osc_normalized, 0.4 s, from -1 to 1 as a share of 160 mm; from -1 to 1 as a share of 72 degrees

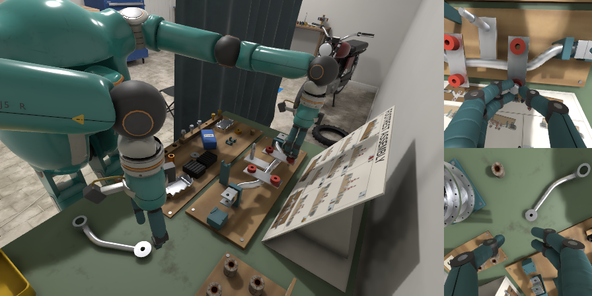R 521 -173 968, 0 1 -100, -90 44 1, 43, tips 0 -31 146, 12 29 146, -12 29 147. L 639 272 947, -2 -9 -100, 0 100 -9, 6, tips 0 9 145, 12 -15 147, -12 -13 146. Base. Camera 748 -351 1346, -40 71 -57, 83 54 9

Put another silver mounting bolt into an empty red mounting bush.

[0.000, 0.000, 0.000, 0.000, 0.000, 0.000, 0.32, 0.000, 0.000, 0.000, 0.000, 0.000, 0.000, 0.000, 0.000, 0.000, -0.370, 0.035, 0.059, 0.010, -0.002, -0.001, 0.26, 0.000, 0.130, 0.000, 0.000, -0.097, 0.001, 0.000, -0.101, 0.001, 0.000, 0.000, 0.000]
